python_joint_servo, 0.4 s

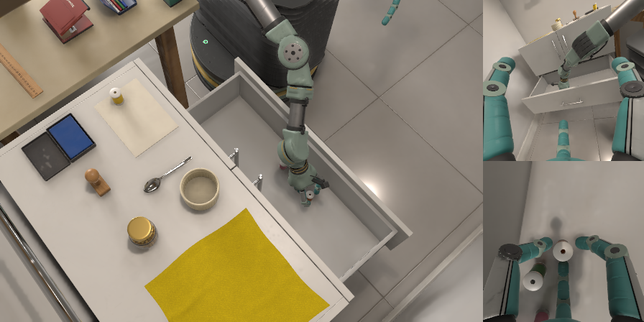R joints 71 -4 118 48 -54 -51 57, 663 -353 35, 41 4 -91, -27 -95 -17, 40, tips 0 -27 147, 25 14 146, -24 14 146. L joints 26 32 -7 122 -97 78 -139, 431 86 439, 16 -98 -7, -98 -17 13, 142, tips 0 82 147, 71 -41 147, -71 -41 147. Torso joints 20. Camera 906 -859 1590, -28 25 -93, 65 76 0
right.servo_j([1.245, -0.074, 2.061, 0.831, -0.941, -0.894, 0.989])
right.gripper.move(0.040)
right.move_thumb(0.000, -0.027, 0.147)
right.move_index(0.025, 0.014, 0.146)
right.move_middle(-0.024, 0.014, 0.146)
left.servo_j([0.451, 0.567, -0.120, 2.132, -1.697, 1.354, -2.431])
left.gripper.move(0.142)
left.move_thumb(0.000, 0.082, 0.147)
left.move_index(0.071, -0.041, 0.147)
left.move_middle(-0.071, -0.041, 0.147)
torso.move(0.020)

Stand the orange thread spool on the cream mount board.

right.servo_j([1.230, -0.067, 2.057, 0.805, -0.942, -0.883, 0.996])
right.gripper.move(0.026)
right.move_thumb(0.000, -0.019, 0.147)
right.move_index(0.019, 0.011, 0.146)
right.move_middle(-0.018, 0.011, 0.146)
